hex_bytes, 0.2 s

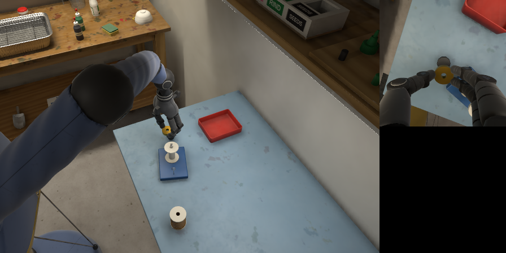R -88 942 838, 0 100 1, 75 0 -66, 33, tips 0 -28 176, 15 27 178, -15 29 178. Base. Camera 1017, 1 74 67, 100 -1 0

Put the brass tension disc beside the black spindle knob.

87A7F982F800800800E0F800800800800800800800800800800800800
